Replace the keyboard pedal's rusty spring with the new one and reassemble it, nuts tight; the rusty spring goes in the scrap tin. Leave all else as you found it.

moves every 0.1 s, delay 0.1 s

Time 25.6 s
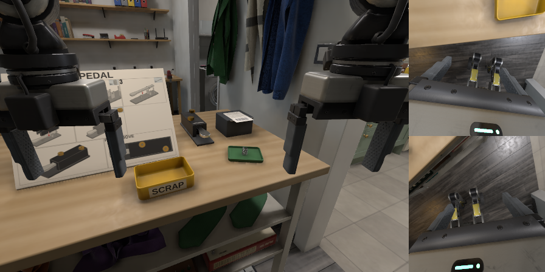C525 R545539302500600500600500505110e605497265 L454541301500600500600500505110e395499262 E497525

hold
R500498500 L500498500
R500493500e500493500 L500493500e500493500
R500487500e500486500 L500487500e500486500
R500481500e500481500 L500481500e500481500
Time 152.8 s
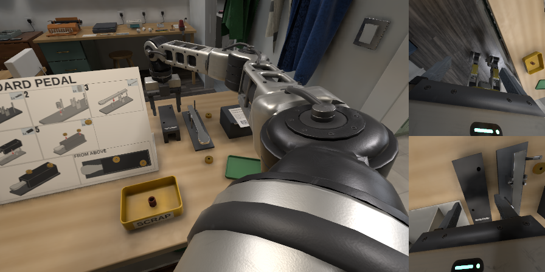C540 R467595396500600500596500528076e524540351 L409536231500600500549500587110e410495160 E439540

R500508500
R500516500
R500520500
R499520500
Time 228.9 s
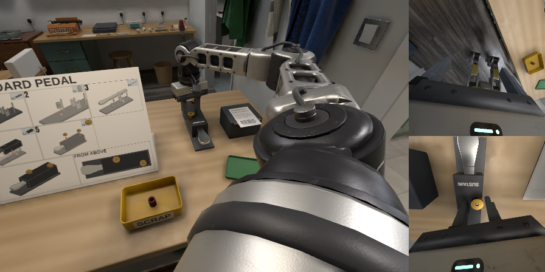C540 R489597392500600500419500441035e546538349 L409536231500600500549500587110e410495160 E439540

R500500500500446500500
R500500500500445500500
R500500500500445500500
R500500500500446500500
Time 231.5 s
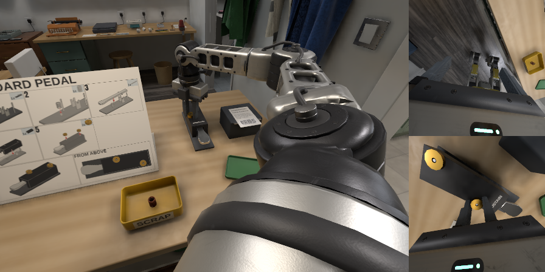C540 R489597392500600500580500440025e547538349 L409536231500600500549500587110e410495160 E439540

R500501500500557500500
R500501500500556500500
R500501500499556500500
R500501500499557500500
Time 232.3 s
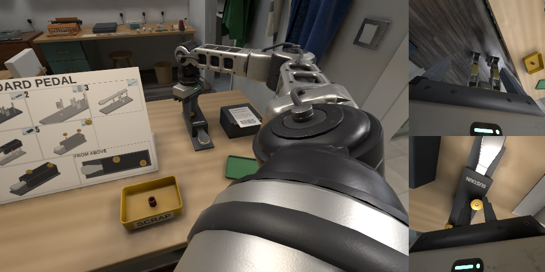C540 R489598394500600500432500427025e546539350 L409537232500600500548500588110e411495161 E439540

R500502500499537500500e499497501
R500502500500519500500
R500503500500511500500
R500503500500509500500
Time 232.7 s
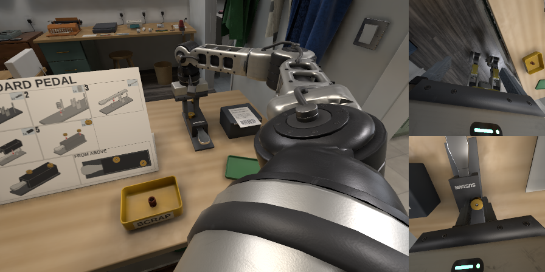C540 R489598394500600500406500466025e546539350 L409537232500600500548500588110e411495161 E439540

R500503500500508500500
R500503500500509500500
R500503500500515500500
R500503500500521500500
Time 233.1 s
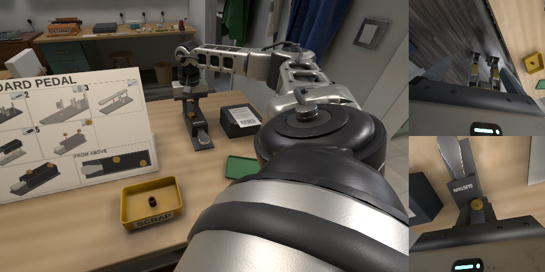C540 R489598394500600500402500480025e546539350 L409537232500600500548500588110e411496161 E439540

R500503500500518500500
R500503500500512500500
R500503500500509500500
R500503500500508500500
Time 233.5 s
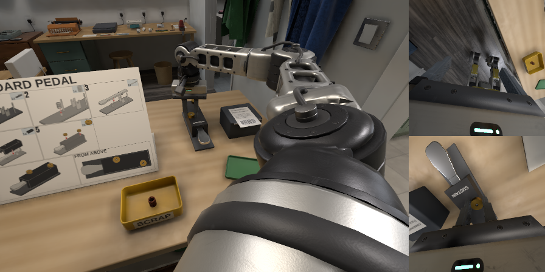C540 R489598394500600500400500506025e546539350 L409537232500600500548500588110e411496161 E439540

R500503500499508500500
R500503500499510500500
R500503500500516500500
R500503500500522500500
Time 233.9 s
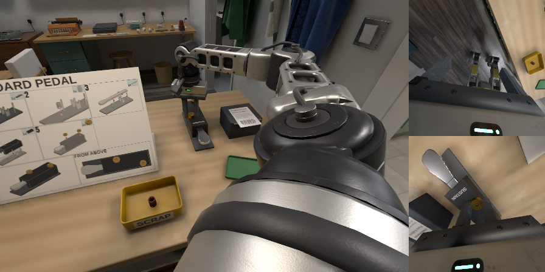C540 R489598394500600500402500519025e546539350 L409537232500600500548500588110e411496161 E439540

R500503500500525500500
R500503500500525500500
R500503500500520500500
R500500500500494500500
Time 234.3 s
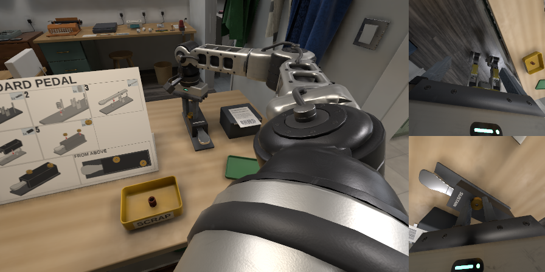C540 R489598394500600500414500550025e546539350 L409537232500600500548500588110e411496161 E439540

hold
hold
hold
hold
R500502501500510500500
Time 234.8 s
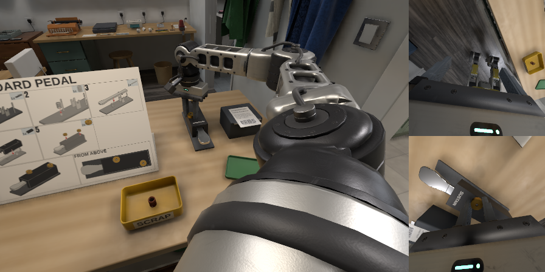C540 R489597392500600500410500543024e546538349 L409537231500600500549500587110e410495160 E439540

R501503501500521500500
R501503501500526500500
R500500500500491500500
hold
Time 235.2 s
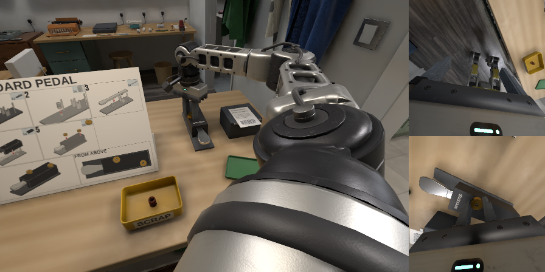C540 R489598394500600500421500561025e546539350 L409537232500600500548500588110e411496161 E439540

hold
hold
hold
R500500500500500500512
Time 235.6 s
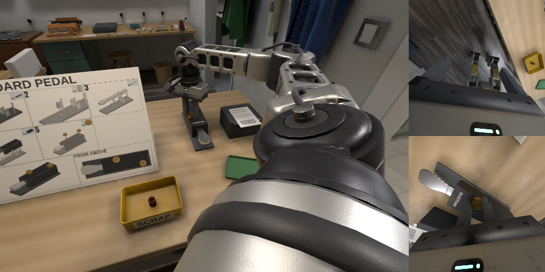C540 R489597392500600500412500548024e546538349 L409537231500600500549500587110e410495160 E439540

hold
hold
hold
R500493500
R500481499
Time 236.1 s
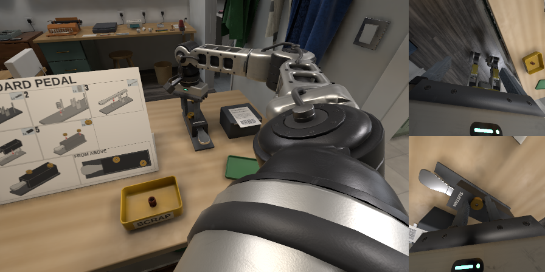C540 R489597392500600500412500547036e546538349 L409537231500600500549500587110e410495160 E439540

R501469491
R503461478
R504459470
R504460468
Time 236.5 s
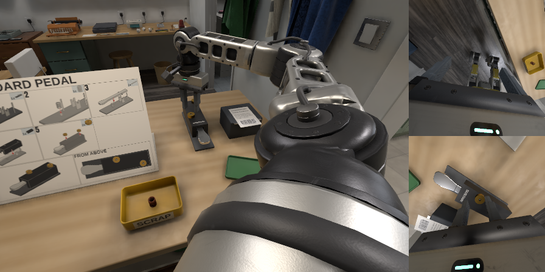C540 R490585388500600500412500547036e550536348 L409537231500600500549500587110e410495160 E439540

R503467472500500500534
R503476479
R502486487
hold
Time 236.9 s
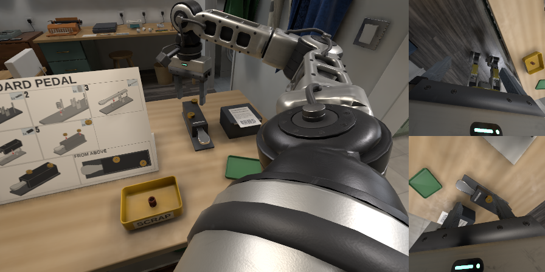C540 R491571376499600501412499547070e555532346 L409537231500600500549500587110e410495160 E439540

hold
hold
hold
hold
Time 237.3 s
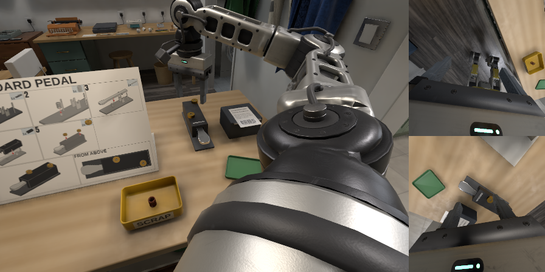C540 R491570375500600501412499548070e555532346 L409537231500600500549500587110e410495160 E439540

hold
hold
hold
hold
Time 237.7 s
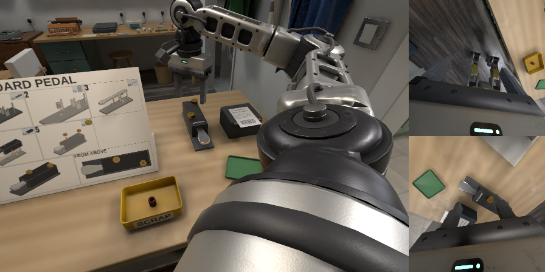C540 R491570375500600500412499548070e555532346 L409537231500600500549500587110e410495160 E439540

hold
hold
hold
hold
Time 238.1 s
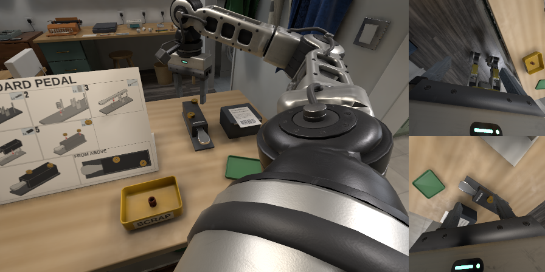C540 R491570375500600500412499548070e555532346 L409537231500600500549500587110e410495160 E439540

done
